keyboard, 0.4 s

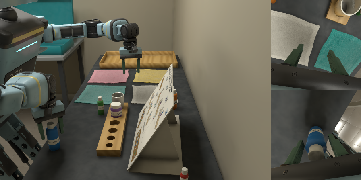R -339 553 864, 0 100 0, -83 0 -55, 63. L -32 450 1284, 1 100 -2, -100 0 -3, 63. Base. Camera 624, -1 40 92, 100 2 0

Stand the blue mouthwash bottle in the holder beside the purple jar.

R> f7 s1 x3 L> d9 r4 w28 e4
